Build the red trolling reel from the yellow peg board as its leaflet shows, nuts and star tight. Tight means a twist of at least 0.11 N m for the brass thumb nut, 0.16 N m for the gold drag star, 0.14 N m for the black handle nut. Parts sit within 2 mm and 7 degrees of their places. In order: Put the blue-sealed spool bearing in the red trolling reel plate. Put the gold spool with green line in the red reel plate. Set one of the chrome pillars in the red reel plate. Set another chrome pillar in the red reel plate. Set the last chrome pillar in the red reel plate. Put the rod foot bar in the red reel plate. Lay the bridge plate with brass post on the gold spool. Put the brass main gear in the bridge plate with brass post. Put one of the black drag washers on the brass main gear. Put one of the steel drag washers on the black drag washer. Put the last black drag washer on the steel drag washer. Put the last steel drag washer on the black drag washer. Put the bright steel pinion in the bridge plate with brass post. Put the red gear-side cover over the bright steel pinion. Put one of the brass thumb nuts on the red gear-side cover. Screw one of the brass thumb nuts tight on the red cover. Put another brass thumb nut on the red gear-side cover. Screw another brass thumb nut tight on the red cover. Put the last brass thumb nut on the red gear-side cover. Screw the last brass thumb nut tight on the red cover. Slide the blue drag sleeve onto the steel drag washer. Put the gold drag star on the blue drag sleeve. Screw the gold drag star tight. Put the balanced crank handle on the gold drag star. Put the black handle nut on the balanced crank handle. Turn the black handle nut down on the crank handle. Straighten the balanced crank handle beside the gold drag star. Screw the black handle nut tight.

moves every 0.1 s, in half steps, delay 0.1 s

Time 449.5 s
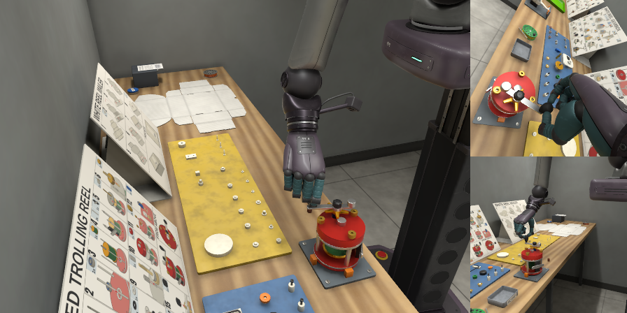C531 R534616397500600500497500400008t517530606i518561608m507544573r490540565l479539558e550479420

R502498511500516500500t501503498i501494497m500500497r500500497l501500497
R502498515500526500500t501504497m500500497l500500498
R504498519500532500500t500501498i501495497m500500497r500500497l500500498
R504500519500534500500m500500497l500500498
R504500519500536500500m500500497r500501497l500501498
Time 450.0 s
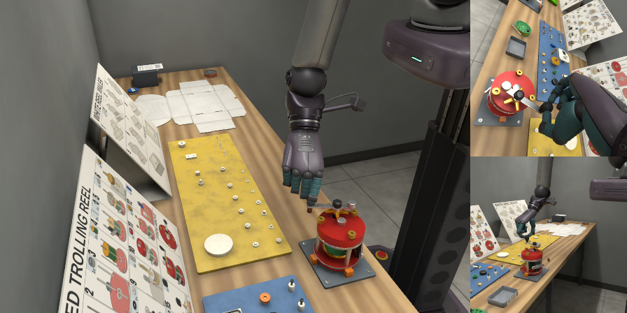C531 R534616399500600500486500401007t518531606i518561608m507544568r490540560l479539554e550478420

R506500517501534502500m500500497
R507498519501534502500
R509498518501534502500i501496498m500501498r499501499l500501499
R509498518500534500500t500502499i501495498
R507498515500528500500i501496498r500501499
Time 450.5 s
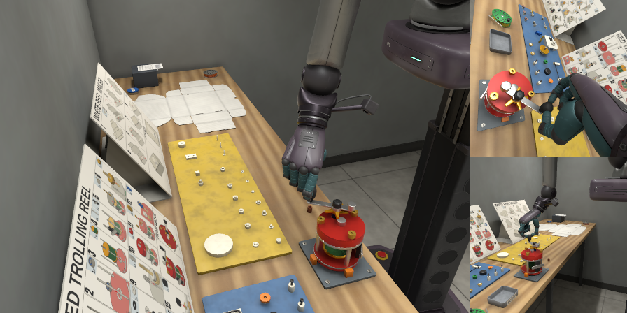C531 R535616402500600500462500408008t518530606i518561608m507544564r490541557l479541552e552478419

hold
hold
R502500503
hold
hold
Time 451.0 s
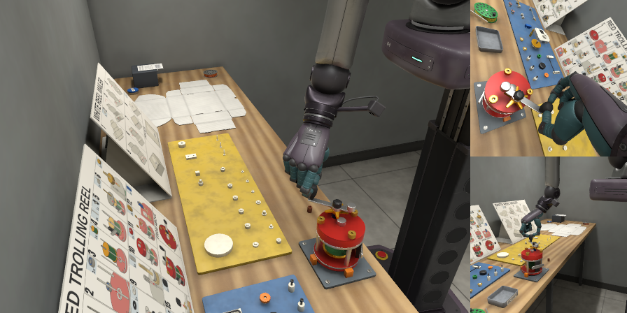C531 R535616404500600500451500413008t518530606i518561608m507545563r490542557l478541551e553478417

hold
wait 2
R503498501
hold
hold
R506500506500512500500
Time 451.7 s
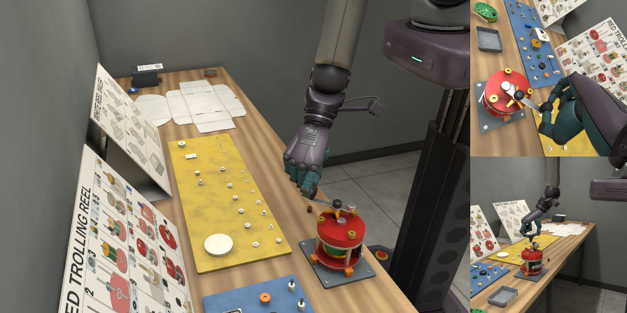C531 R535616404500600500451500413008t518530606i518561608m507545563r490542557l478541551e553478417

R508500509500522500500
R511500514500530500500
R511500514500530500500i501495498
R513500513500532500500t501503498i501494497r499501499
R513500513500532500500t501504498i501493497
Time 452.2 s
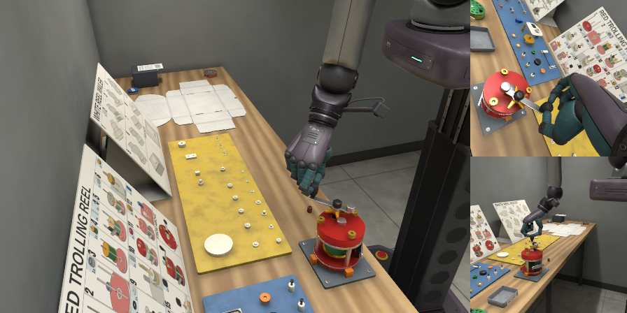C531 R536616405500600500439500420008t517530606i518561608m507545563r490542557l478541551e554478415

R514498512500532500500t501505497i501492496
R514498512501530502500i501491496
R511500510501522502500t501506496i501490495
Ri502490495
hold
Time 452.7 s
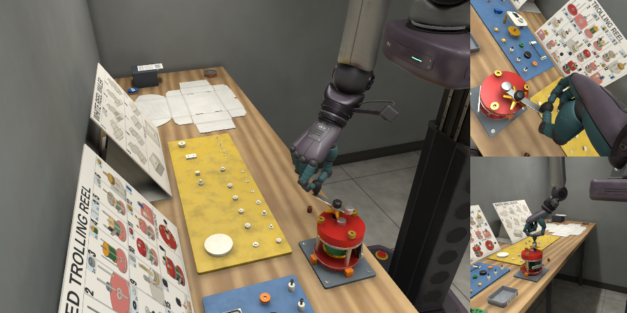C531 R538616408500600500424500435007t518531606i518562608m507545563r490543556l478541551e558478411

Rl500501499
hold
hold
Rt501503499i501495498
Rt499500500i500499500l500499501
Rt500498500i500502500
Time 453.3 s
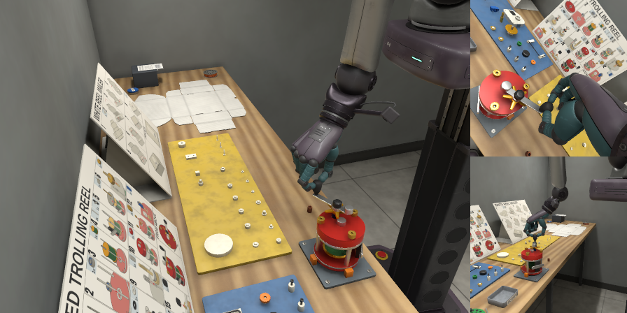C531 R539616408500600501423500437007t518531606i518562608m507545563r490543556l478542551e558478411

Rt500495500i500505500
Rt500492500i499509499m500499503r500499502l501500501
Rt500495500i499507499m500499506r501497503
Ri499503500m500500506r500499505l501498505
Rm500500506r500499504l500499503
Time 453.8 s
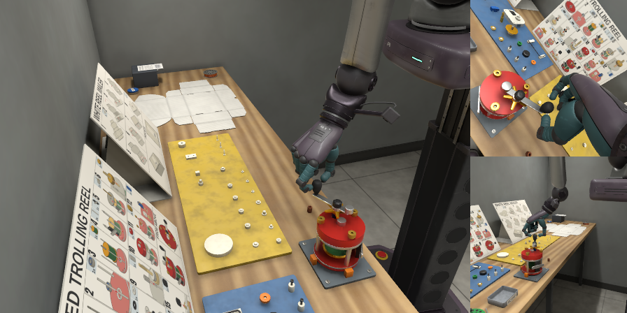C531 R539616408500600501423500437018t517524606i517570608m507544568r490541558l478541552e558478411

Rt500501500i500499500m500499505
Rr500500502l501498503
Rm500500502r500500502l501498503
Rr500500502l501499503
Rr500500502
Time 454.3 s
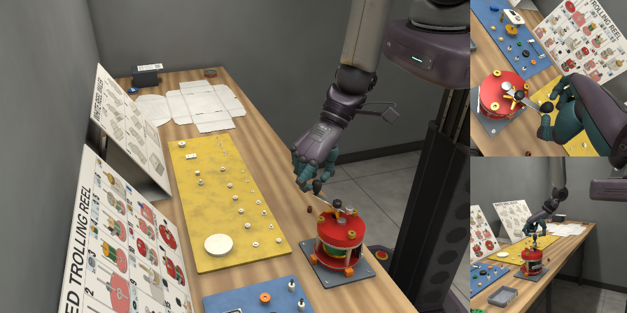C531 R539616408500600501423500437017t517524606i517569608m507544574r490541563l479538558e558478411

Rr500500502
R501496502t499494500i499506500r500500502l500501501
R501490502t498488504i498512504
R501482502
R502474503
R503472501498502501500e517472506
R503468498500508500500e527468502
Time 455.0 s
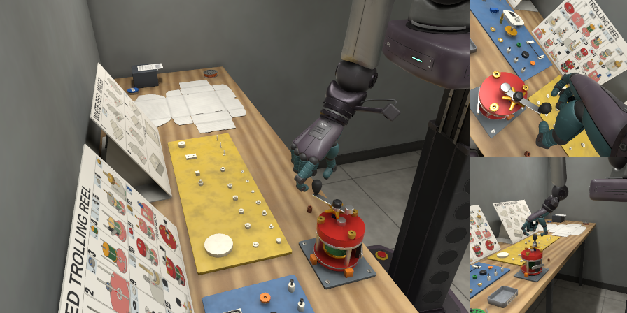C531 R539614408500600501423500437034t516513610i515581612m507544574r490541566l478539559e559476412

R508470490499516498500e540468492
R515478482501534497500e556474473
R521492473501550497500e575488450
R527502467502562496500e593498433
R530506464502570496500
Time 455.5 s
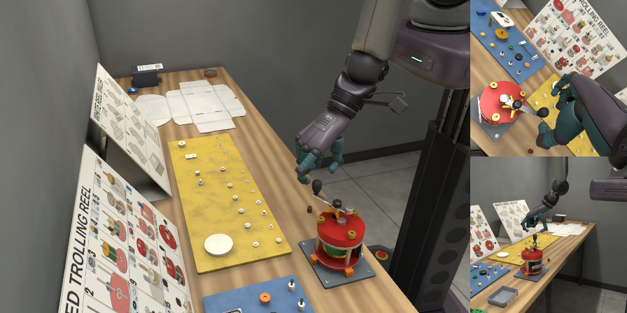C531 R540609405501600501414501450035t515513610i515581612m507544574r490541566l478539559e568471409

R531506463504572495500
R531506463501572495500
R527504467500560496500
R521504476498546497500
R514504485501534497500
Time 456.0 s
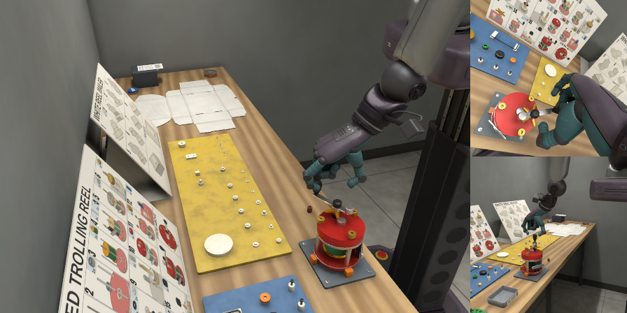C531 R546610398505600501400505496035t515513610i515581612m507544574r490541566l478539559e592473394

R513504490501530497500
R512506493501528497500e684598446
R515504482499532498500e733654454
R518500471496538498500e729678475
R518500471497542499500e675658496
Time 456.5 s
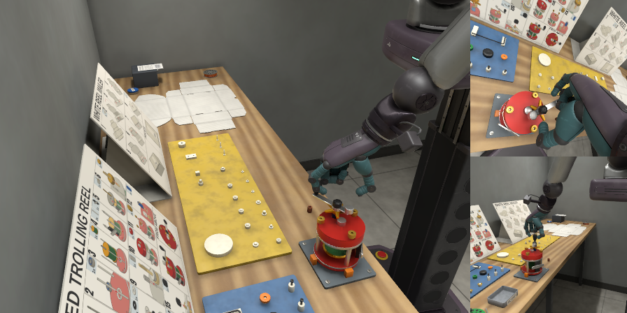C531 R549612395508600499402508520035t515513610i515581612m507544574r490541566l478539559e623486384

R515508482500538500500e598606504
R508514490500526500500
R502512496500514500500
R502506499
hold
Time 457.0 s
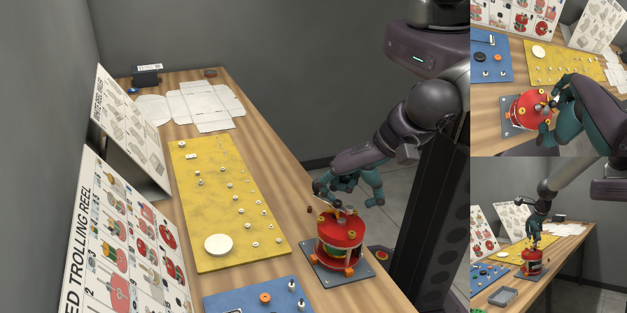C531 R552614390508600496409508541035t515513610i515581612m507544574r490541566l478539559e645508384

hold
hold
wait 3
R498498504
hold
hold
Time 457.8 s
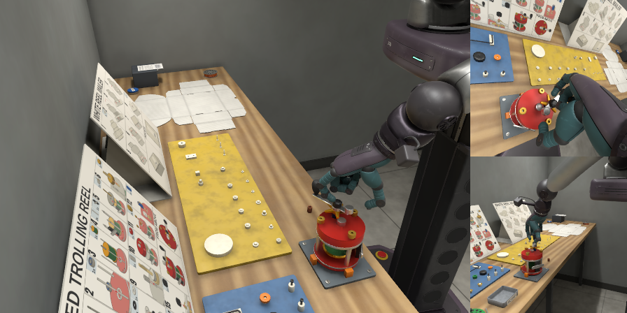C531 R552614390508600496409508542035t515513610i515581612m507544574r490541566l478539559e646508384

R499500503
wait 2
R504498500t500496507i500507511
R508498498t500492513i500506513e504490502
R512498497t499492512e505488504
R514498496t500495507i500502504e500486504
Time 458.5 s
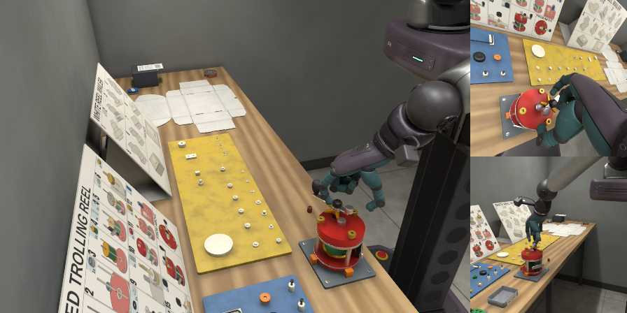C531 R552614390508600496409508542042t515508618i515588622m507544574r490541566l478539559e646508384

Rt501499502
Rt501500500
hold
Rt499499500
hold
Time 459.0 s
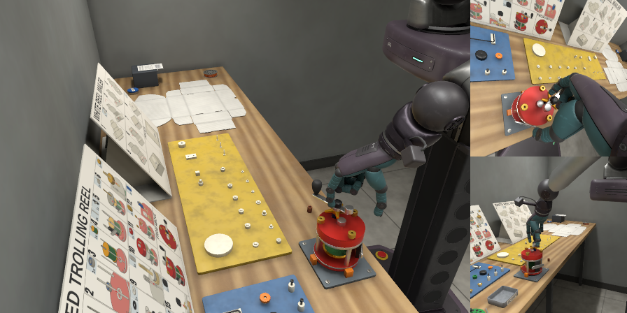C531 R554614389508600496409508542048t516504624i515590626m507544574r490541566l478539559e646506384

hold
R497508499
R497516499
R497524499
R498526501
R499526503
R501522502
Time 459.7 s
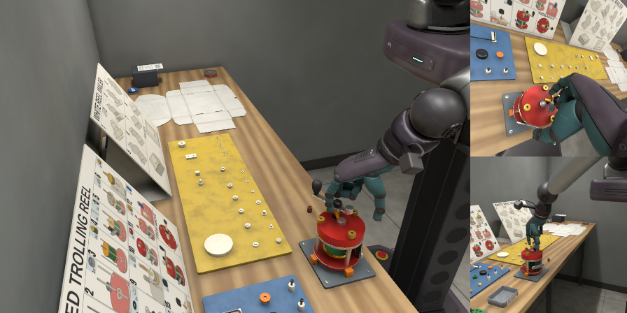C531 R553617389508600496409508542049t515503624i515590626m507544574r490541566l478539559e645508383

R499514503
R498508504
R497502507
R495500508
R495500508
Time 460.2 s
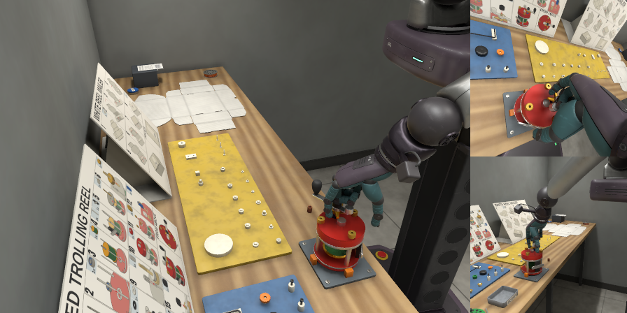C531 R553620389508600496409508542049t515503624i515590626m507544574r490541566l478539559e643510382

R496500509
R497500511i500502499
R496500512i500503499
R496500512
R496500512i499505499
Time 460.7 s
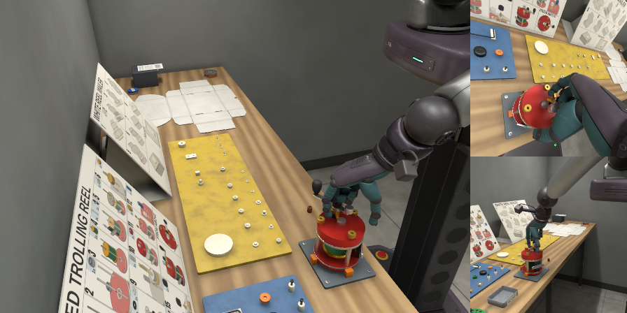C531 R552620390508600496409508541047t515503624i516587626m507544574r490541566l478539559e642509382

Ri498507499
Ri498508499
Ri497510499
Ri497510499
Ri496511499
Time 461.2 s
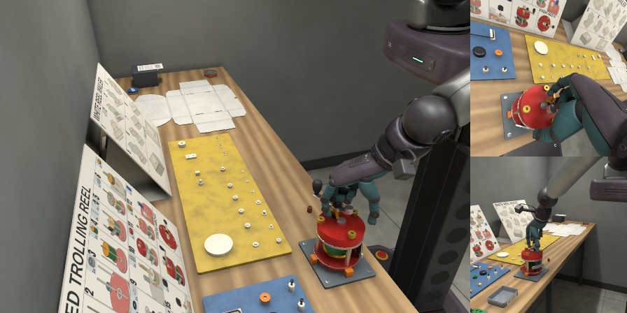C531 R552620390508600496409508541047t515503624i517586625m507544574r490541566l478539559e641508382

hold
R499500510i496511498
R499500514
R500500516i496511498
R500500519i496511498
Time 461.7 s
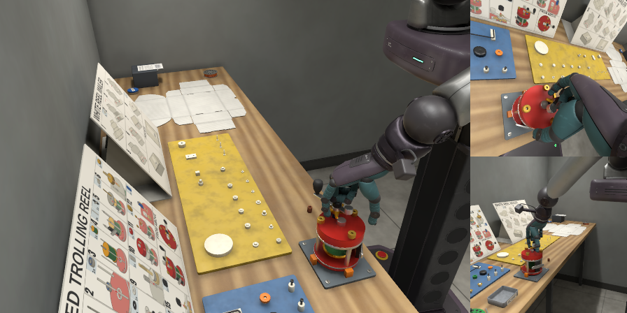C531 R552620390508600496409509541048t515503624i516588626m507544574r490541566l478539559e640508382

R500500519502504499500
R500500519
Ri495510497
R500500516
Ri495510497
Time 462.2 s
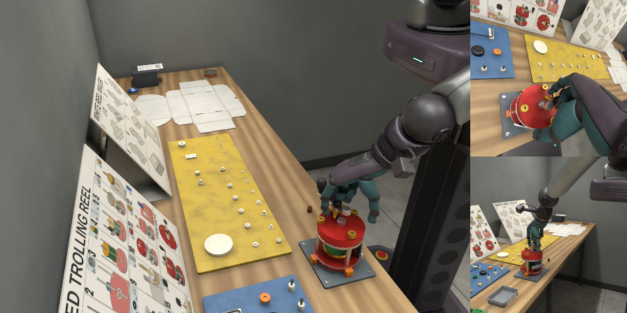C531 R552620391508600496409509541049t515503624i516590626m507544574r490541566l478539559e640507382

hold
hold
Ri494510498
R500500516
R499500517
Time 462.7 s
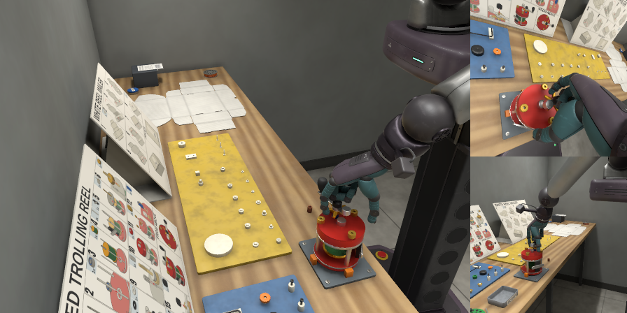C531 R552620391508600496409509541049t515503624i516590625m507544574r490541566l478539559e639507382

R499500517i494509498
hold
hold
hold
hold
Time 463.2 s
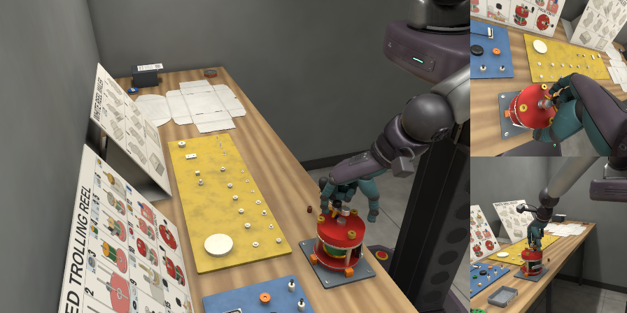C531 R552620392508600496409509541049t515503624i515591626m507544574r490541566l478539559e639506382

R499500510
R499500505i494508498
R500500500
R500498500
R500494500
R499488503i497506498
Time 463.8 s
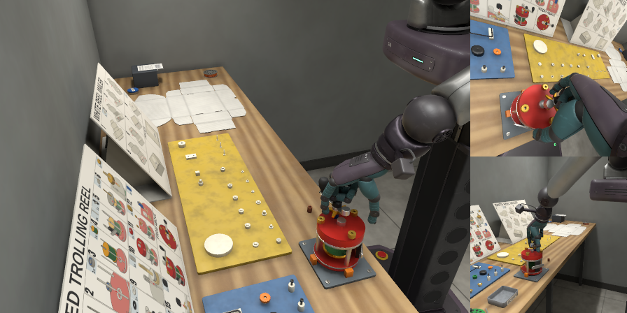C531 R552620391508600496409509541050t515503624i513592625m507544574r490541566l478539559e640507382

R499476505i498506498
R499466505i499504498
R500460504i500501499
R500460500500500500500i503495501e518482510
R500466500i503494502e517486509
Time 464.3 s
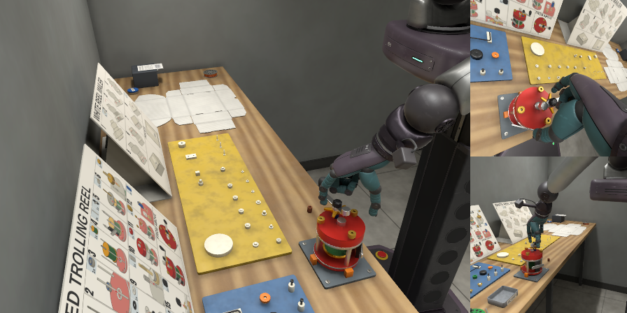C531 R552615391508600497410509542052t515503624i512597623m507544574r490541566l478539559e642505383

R500476500i503494502e513490506
R499484503e509494504
hold
hold
hold
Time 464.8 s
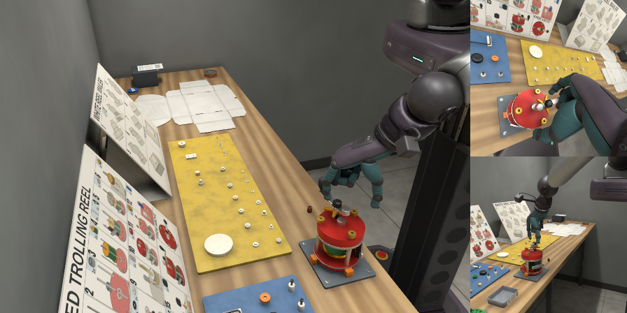C531 R552611391508600497410509542049t515503624i515590626m507544574r490541566l478539559e644502384

hold
R499490503500492500500t501504497i500493490
R498482504500480500500t501510489i500489483
R497488507500462500500t501511483i501490484
R496500512501446502500t500509485i501491491
R494508513502440503500t500509492i501490498e298354525
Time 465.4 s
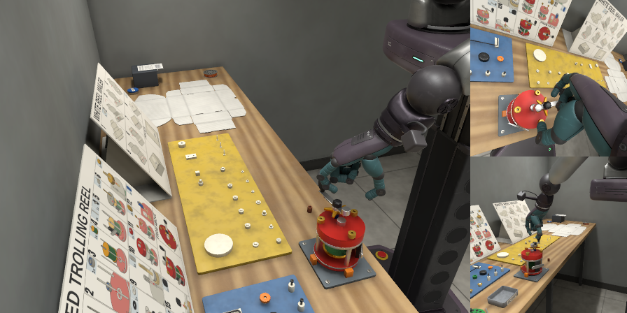C531 R552609392509600498405509530031t516515611i516577609m507544574r490541566l478539559e641497385

R493506511500440504500t501510497i501495499e277372540
R490504506499438505500t501510500i500495500e292412550
R493504504496432505500t500501500i500499499
R495508503496426505500t500502498i501492497m500500498r500500498l501500499
R496510505495422503500t500500499i500497500m499500500r500499500l501500500
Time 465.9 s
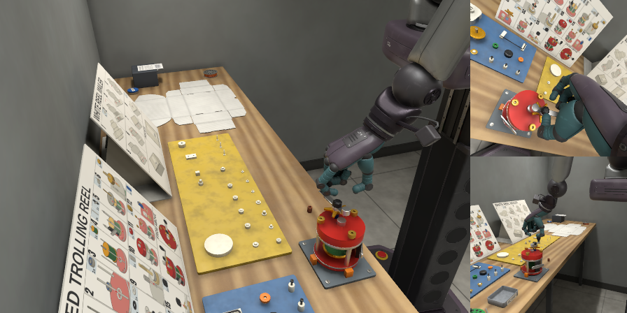C531 R550611394505600502401506485016t517525607i517569607m507544574r490541566l478539559e600474391

R495512508495422503500t501502500m500500501r500500501e370506548
R497514511497422502500t501505499i501496499m500500501r500499500
R497514514497422502500t500500501i500501501r500501500
R497514514497420502500t500500501i500501501r500500501
R496514516497422502500r500500501
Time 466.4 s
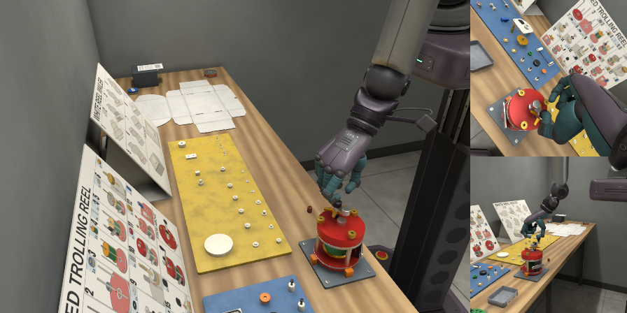C531 R548613395502600502424503435011t517528606i518564607m506544574r490540566l479539559e575474401

R495514515497424502500
R495518515497434502500
R497530511497454499500
R500536507
R500528504499490498500
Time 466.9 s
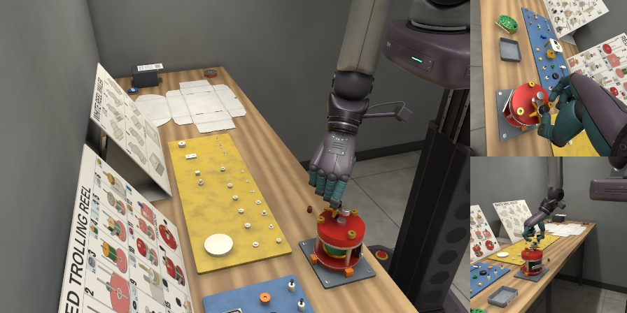C531 R547618397500600500461500408012t517528607i518566608m506544574r490540566l479539559e560479409

R502514503
R502504503
hold
hold
Rt500503500i500497500
Rt500505500i500495500
